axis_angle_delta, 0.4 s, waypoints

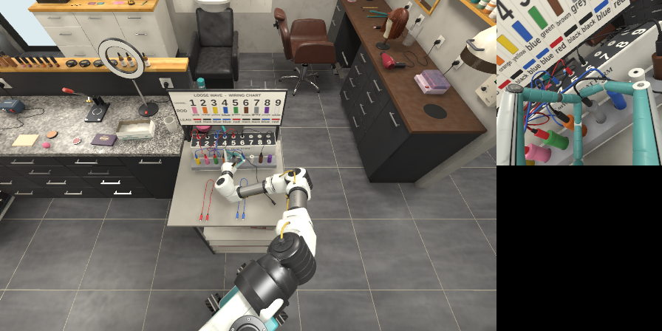R 649 -481 1012, 65 -69 -31, -51 -9 -86, 2, tips 0 -3 166, 14 0 168, -7 1 166. Base. Head -42 57. Camera 25 -52 2045, 40 -35 -84, -66 -75 0

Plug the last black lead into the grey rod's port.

position: -0.6 -0.3 -2.4; rotation: 0.66 -0.67 -0.35 4.6; gripper: 0.9; thumb: 0.0 1.6 -0.9; index: -2.2 -0.5 -1.3; middle: 1.5 -0.6 -1.0
base: 0.0 0.0 0.0
head: 0.1 0.0
